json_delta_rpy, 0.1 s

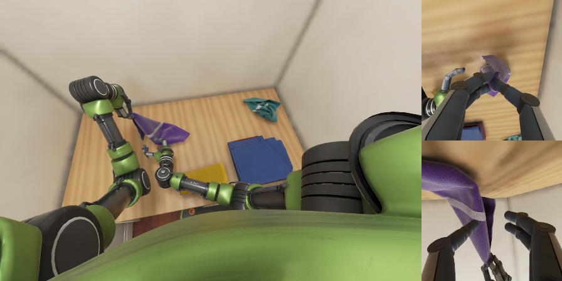R 486 222 930, 75 59 -31, -60 80 5, 44, tips 0 -31 145, 12 30 146, -12 30 146. L 586 267 1077, 0 0 -100, 97 -22 0, 0, tips 0 9 145, 12 -4 147, -12 -8 145. Base. Head -12 64. Camera 94 -13 1662, 43 -9 -90, -21 -98 0

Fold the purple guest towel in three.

{"right": {"position": {"x": 0.1, "y": -6.6, "z": -0.1}}, "base": {"forward": 0.0, "left": 6.6, "turn_left": 0.0}}
